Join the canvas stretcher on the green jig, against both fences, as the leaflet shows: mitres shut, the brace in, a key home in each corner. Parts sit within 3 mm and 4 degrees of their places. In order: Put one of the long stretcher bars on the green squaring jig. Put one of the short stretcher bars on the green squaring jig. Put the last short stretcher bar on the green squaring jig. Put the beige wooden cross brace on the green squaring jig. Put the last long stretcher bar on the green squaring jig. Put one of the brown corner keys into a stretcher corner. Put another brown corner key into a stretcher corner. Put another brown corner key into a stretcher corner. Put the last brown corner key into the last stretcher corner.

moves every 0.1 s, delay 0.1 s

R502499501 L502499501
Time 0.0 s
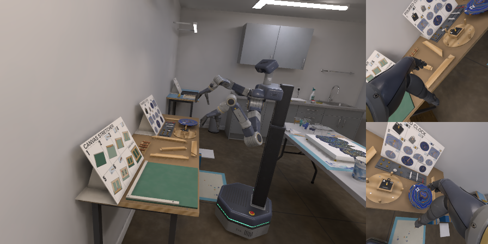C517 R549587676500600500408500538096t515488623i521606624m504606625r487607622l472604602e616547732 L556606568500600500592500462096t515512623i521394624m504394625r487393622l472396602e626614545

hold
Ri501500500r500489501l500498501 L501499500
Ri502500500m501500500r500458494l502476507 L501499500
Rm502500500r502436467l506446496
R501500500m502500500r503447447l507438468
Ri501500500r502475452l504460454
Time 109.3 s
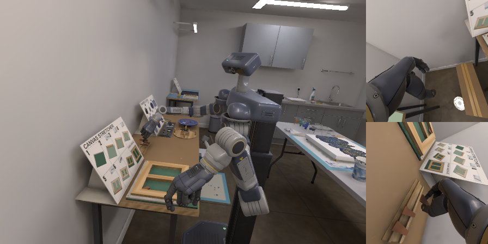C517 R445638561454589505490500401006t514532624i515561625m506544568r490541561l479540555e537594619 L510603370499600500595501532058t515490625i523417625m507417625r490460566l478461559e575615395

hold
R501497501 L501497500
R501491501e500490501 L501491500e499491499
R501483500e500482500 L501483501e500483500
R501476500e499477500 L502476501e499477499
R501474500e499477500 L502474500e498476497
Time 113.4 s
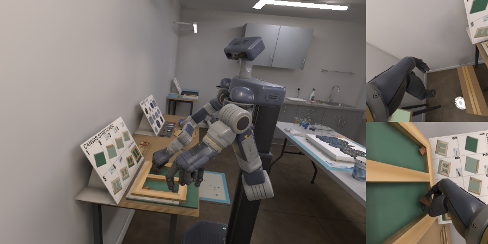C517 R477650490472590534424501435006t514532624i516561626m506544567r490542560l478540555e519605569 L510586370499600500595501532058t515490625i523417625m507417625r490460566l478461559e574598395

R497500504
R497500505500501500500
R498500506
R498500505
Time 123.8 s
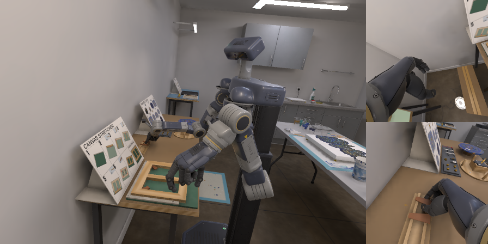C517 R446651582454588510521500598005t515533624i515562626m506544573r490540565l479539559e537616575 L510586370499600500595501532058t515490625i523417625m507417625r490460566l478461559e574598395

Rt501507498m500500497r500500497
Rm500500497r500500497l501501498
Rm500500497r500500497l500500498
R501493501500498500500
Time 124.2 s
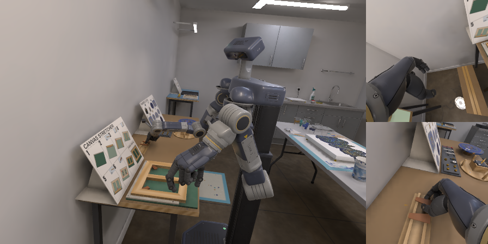C517 R446651582454588510521500598005t515533624i515561626m506544569r490540562l479539556e537616575 L510586370499600500595501532058t515490625i523417625m507417625r490460566l478461559e574598395

R501481500500496500500m500500497r500501498l500500498
R503474499500489500500e507501509
R504475498500480500500e518505511
R505482496500473500500m500500499r499501499l500501499e527509508
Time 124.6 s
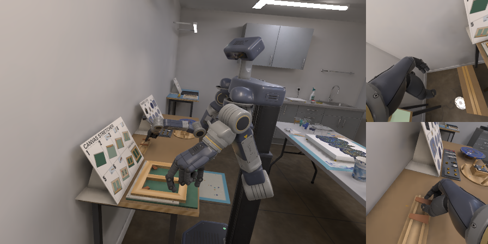C517 R446644581454588506512499599005t515533624i515561626m507544566r491540559l479540553e538616577 L510586370499600500595501532058t515490625i523417625m507417625r490460566l478461559e574598395

R505490495500470500500e532510504
R505496495500469500500r499501499e532510501
R505499495500468500500r500501499e530508500
R504500495500468500500t501508498m500501499
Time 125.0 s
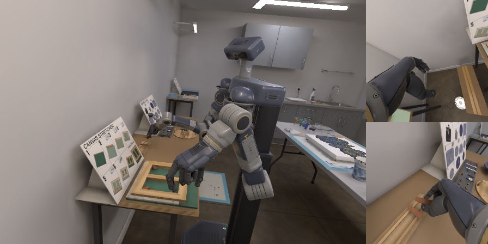C517 R448639578456589486470500595005t515533624i515561626m507544566r490541558l479541553e551620580 L510586370499600500595501532058t515490625i523417625m507417625r490460566l478461559e574598395

R504499496500468500500
R504499495500468500500
R504500495500468500500
R504500495500468500500
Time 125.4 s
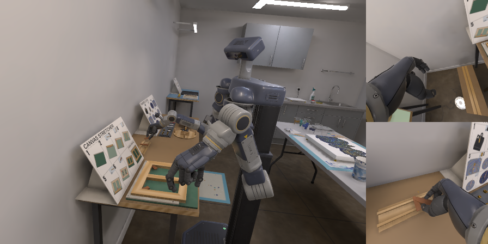C517 R450639575468589467429500570005t515533624i515561626m507545565r490542558l479541552e559622581 L510586370499600500595501532058t515490625i523417625m507417625r490460566l478461559e574598395

R504500495500468500500e499490525
R504500493500468500500e495487528
R505500491500468500500e491485526
R507499487500468500500
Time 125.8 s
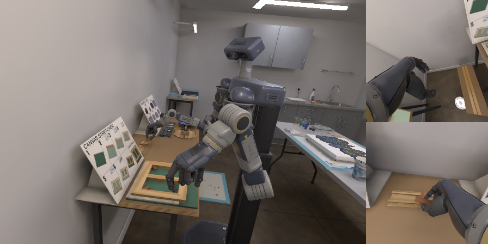C517 R452639572486589456404500530005t515533624i515561626m507545565r490542558l479541552e559618590 L510586370499600500595501532058t515490625i523417625m507417625r490460566l478461559e574598395

R509499483500468500500
R511500478500468499500
R512500475500468500500
R514499472500468500500
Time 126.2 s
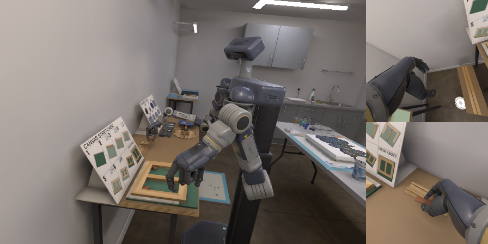C517 R456639564508589455402500482005t515533624i515561626m507545565r490542558l479541552e553612598 L510586370499600500595501532058t515490625i523417625m507417625r490460566l478461559e574598395

R516499469500468500500
R519499464500468500500e478489503
R521500460500469500500e478490500
R522500458500469500500
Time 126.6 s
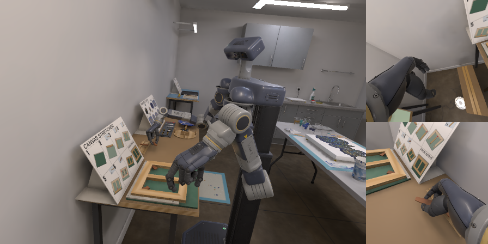C517 R464639551528589464421500438005t515533624i515561626m507545565r490542558l479541552e544607600 L510586370499600500595501532058t515490625i523417625m507417625r490460566l478461559e574598395

R523499456500468500500
R524499455500468500500
R525500455500469500500
R525500455500469500500
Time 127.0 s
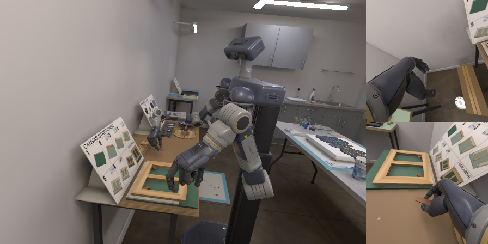C517 R475639533541589482459500409005t515533624i515561626m507545565r490542558l479541552e533604595 L510586370499600500595501532058t515490625i523417625m507417625r490460566l478461559e574598395

R525499455499469501500e468488478
R525499454499469500500
R525499455500469500500
R526500456500469500500
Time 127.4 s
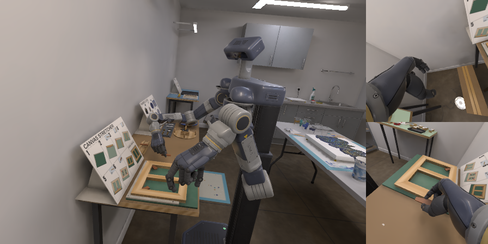C517 R486639514544590502505500400005t515533624i515561626m507545565r490542558l479541552e520599585 L510586370499600500595501532058t515490625i523417625m507417625r490460566l478461559e574598395

R525501458499471500500
R523502461499473501500
R521504465500476501500
R517510473500481500500
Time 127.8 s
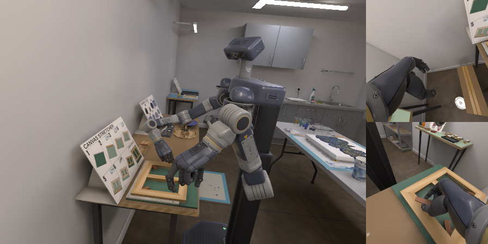C517 R497640496539590521548500412005t515533624i515561626m507545565r490542558l479541552e510595566 L510586370499600500595501532058t515490625i523417625m507417625r490460566l478461559e574598395

R511518483499488500500
R506521493499494500500e499499485
R503518499
R500511501
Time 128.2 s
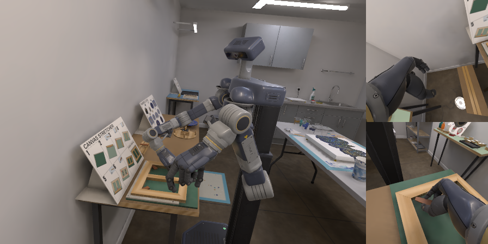C517 R503647488534590529565500424005t515533624i515561626m507545565r490542558l479541552e508593553 L510586370499600500595501532058t515490625i523417625m507417625r490460566l478461559e574598395

R501505501
hold
hold
hold
